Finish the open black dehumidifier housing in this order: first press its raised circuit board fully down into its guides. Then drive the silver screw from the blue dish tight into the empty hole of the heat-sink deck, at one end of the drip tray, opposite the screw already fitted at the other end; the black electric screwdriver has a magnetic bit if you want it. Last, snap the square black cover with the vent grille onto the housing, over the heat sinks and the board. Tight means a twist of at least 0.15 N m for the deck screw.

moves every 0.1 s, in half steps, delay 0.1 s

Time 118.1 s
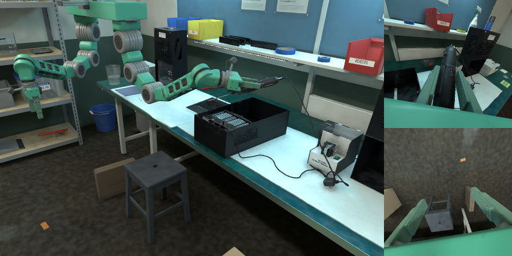C526 R305640574500600500431500572104e325604662 L575585533599515506506506400035e453615590

hold
hold
hold
hold
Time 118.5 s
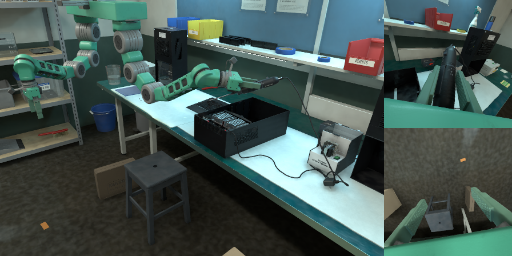C526 R305640574500600500431500572104e325604662 L575585533599515506506506400035e453615590

hold
hold
hold
hold
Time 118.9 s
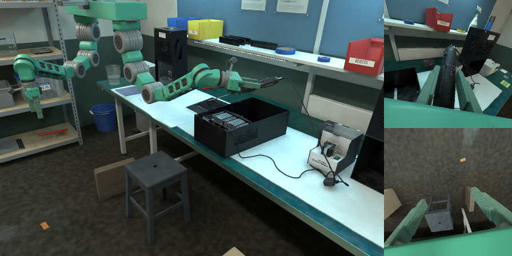C526 R305640574500600500431500572104e325604662 L575585533599515506506506400035e453615590

hold
hold
hold
hold
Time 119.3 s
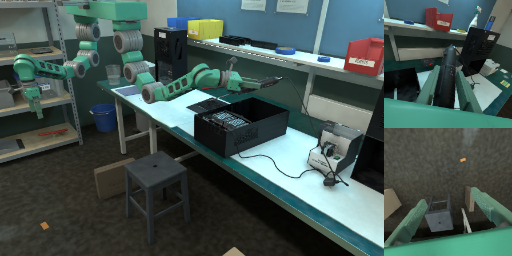C526 R305640574500600500431500572104e325604662 L575585533599515506506506400035e453615590

hold
hold
hold
hold
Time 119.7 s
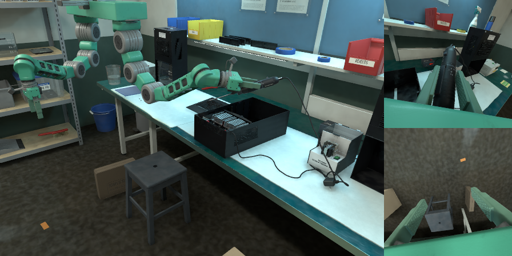C526 R305640574500600500431500572104e325604662 L575585533599515506506506400035e453615590

hold
hold
hold
hold
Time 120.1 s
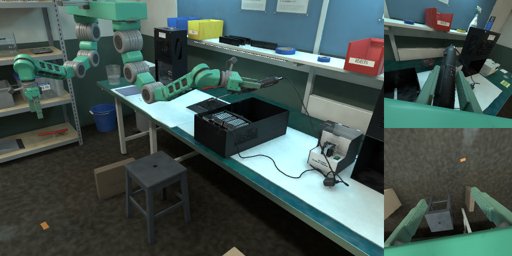C526 R305640574500600500431500572104e325604662 L575585533599515506506506400035e453615590

hold
hold
hold
hold
